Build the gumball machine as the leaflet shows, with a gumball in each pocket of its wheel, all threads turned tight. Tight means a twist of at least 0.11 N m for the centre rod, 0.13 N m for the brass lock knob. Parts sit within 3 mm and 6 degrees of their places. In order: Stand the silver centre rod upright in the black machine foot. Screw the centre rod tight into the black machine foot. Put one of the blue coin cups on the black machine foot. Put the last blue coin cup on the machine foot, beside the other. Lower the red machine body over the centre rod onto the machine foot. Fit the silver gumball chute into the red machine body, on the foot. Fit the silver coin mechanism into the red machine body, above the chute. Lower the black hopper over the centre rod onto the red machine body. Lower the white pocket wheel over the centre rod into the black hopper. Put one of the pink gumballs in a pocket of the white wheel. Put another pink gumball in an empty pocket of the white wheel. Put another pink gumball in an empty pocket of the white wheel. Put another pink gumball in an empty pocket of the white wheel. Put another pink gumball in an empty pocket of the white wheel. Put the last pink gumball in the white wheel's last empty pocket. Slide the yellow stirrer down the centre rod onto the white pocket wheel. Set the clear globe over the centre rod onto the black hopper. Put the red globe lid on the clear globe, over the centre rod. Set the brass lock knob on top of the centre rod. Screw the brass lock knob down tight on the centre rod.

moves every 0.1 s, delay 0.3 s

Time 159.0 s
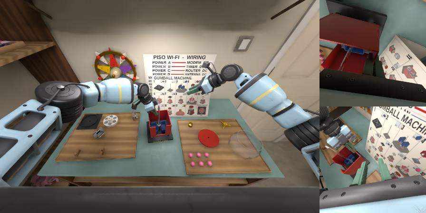C544 R538595375438570535549500587029e609570290 L490632368537593506484500599003e425553309 E500544

L500503499
L500504499
L500505500
L500505500
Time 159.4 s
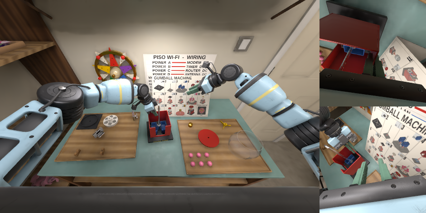C544 R538595375438570535549500587029e609570290 L490634368536593505484501599003e426555309 E500544

L500502499
L500500499
hold
hold
